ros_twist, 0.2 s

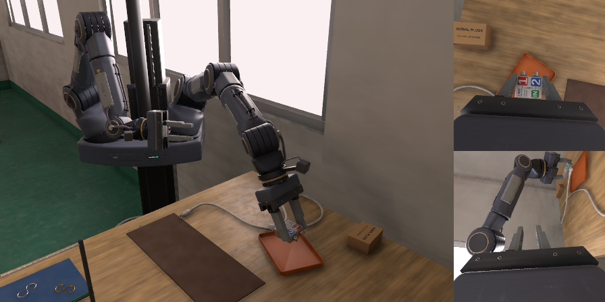R 433 223 212, 29 96 4, 22 -3 -97, 26. L 716 487 73, 32 34 -89, 73 -69 0, 54. Camera 1494 346 632, -91 -1 -41, -1 100 -2

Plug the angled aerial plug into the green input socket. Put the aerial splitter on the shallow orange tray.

right_twist: {linear: {x: 0.000, y: 0.000, z: 0.000}, angular: {x: 0.00, y: 0.00, z: 0.00}}
right_gripper: {position: 0.026}
left_twist: {linear: {x: 0.001, y: 0.001, z: -0.061}, angular: {x: 0.02, y: -0.01, z: 0.01}}
left_gripper: {position: 0.044}
